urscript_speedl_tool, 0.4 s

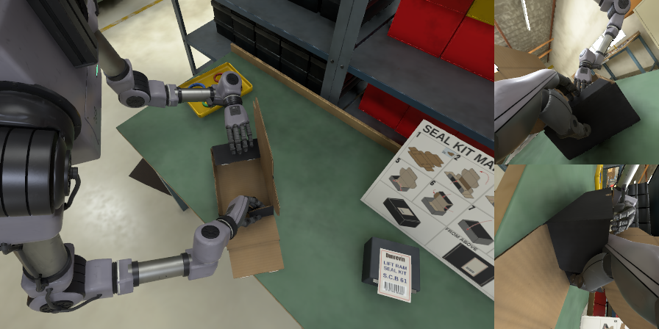R -22 817 319, 72 68 12, -17 1 99, 0, tips 13 38 124, 21 52 124, 5 52 124, -11 52 121, -29 51 110. L -85 766 539, 11 79 -60, -11 61 78, 60, tips 15 -9 125, 24 -85 125, 5 -85 125, -14 -85 122, -36 -85 110. Base. Camera 841, -5 85 52, 100 6 0

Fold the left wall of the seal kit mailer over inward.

speedl(in_tool([0.000, 0.000, 0.000, 0.00, 0.00, 0.00]), a=5) # right
rq_move(255) # right
set_thumb([0.000, 0.000, 0.000]) # right
set_index([0.000, 0.000, 0.000]) # right
set_middle([0.000, 0.000, 0.000]) # right
set_ring([0.000, 0.000, 0.000]) # right
set_little([0.000, 0.000, 0.000]) # right
speedl(in_tool([-0.003, 0.000, 0.013, -0.34, -0.14, 0.05]), a=5) # left
rq_move(119) # left
set_thumb([0.000, -0.018, 0.000]) # left
set_index([0.000, 0.006, 0.000]) # left
set_middle([0.000, 0.004, 0.000]) # left
set_ring([0.004, 0.015, 0.000]) # left
set_little([0.002, 0.014, 0.000]) # left
set_base([0.000, 0.000, 0.000])
